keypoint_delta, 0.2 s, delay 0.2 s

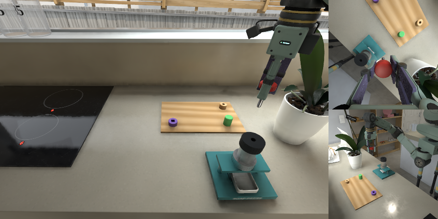R 261 203 354, 0 100 0, 64 0 77, 35. Base. Head 16 37. Camera 454, 0 61 80, 100 0 0

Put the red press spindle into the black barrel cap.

R483520487534500521466500476 E500500
